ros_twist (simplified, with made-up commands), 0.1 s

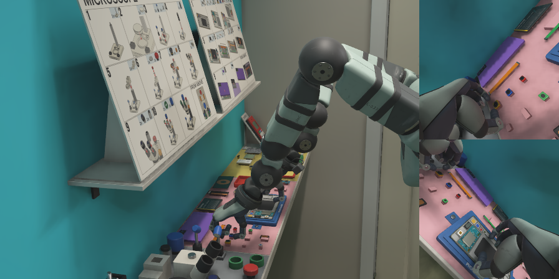R 467 42 36, -2 3 -100, 100 1 -2, 18, tips 14 17 91, 14 60 92, 5 36 57, -9 34 51. L 522 235 18, -1 1 -100, -100 -9 1, 11, tips 14 -23 91, 14 -56 92, 5 -36 62, -8 -34 55. Base. Camera 210 1266 591, 31 -91 -28, -95 -31 -5

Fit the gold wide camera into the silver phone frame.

right_twist: {linear: {x: 0.005, y: -0.215, z: 0.064}, angular: {x: -0.04, y: -0.02, z: 0.00}}
right_gripper: {position: 0.020}
right_thumb: {thumb_x: 0.000, thumb_y: 0.000, thumb_z: 0.000}
right_index: {index_x: 0.000, index_y: 0.000, index_z: 0.000}
right_middle: {middle_x: 0.000, middle_y: 0.000, middle_z: 0.017}
right_ring: {ring_x: 0.000, ring_y: 0.001, ring_z: 0.017}
left_twist: {linear: {x: 0.002, y: -0.001, z: -0.022}, angular: {x: 0.00, y: 0.00, z: 0.00}}
left_gripper: {position: 0.010}
left_thumb: {thumb_x: 0.000, thumb_y: 0.000, thumb_z: 0.000}
left_index: {index_x: 0.000, index_y: 0.000, index_z: 0.000}
left_middle: {middle_x: 0.000, middle_y: 0.000, middle_z: 0.000}
left_ring: {ring_x: 0.000, ring_y: 0.000, ring_z: 0.000}
cmd_vel: {linear: {x: 0.000, y: 0.000}, angular: {z: 0.00}}
